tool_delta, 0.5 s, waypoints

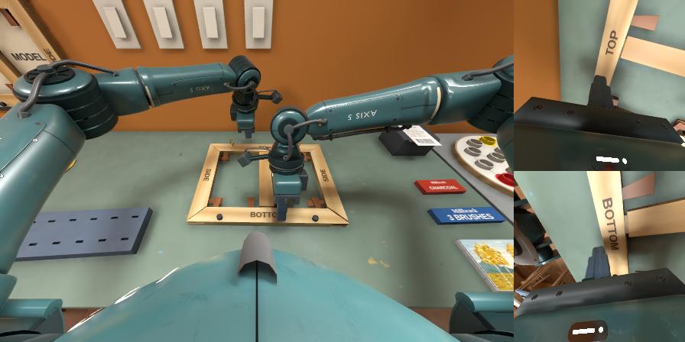R 57 362 198, 0 94 -34, 2 34 94, 0. L -28 336 481, 0 96 29, -2 29 -96, 0. Base. Head 0 47. Camera 1218, 0 73 68, 100 0 0

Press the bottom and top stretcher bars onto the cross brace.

R534474509507501499500 L559460536514501499500 B500500500
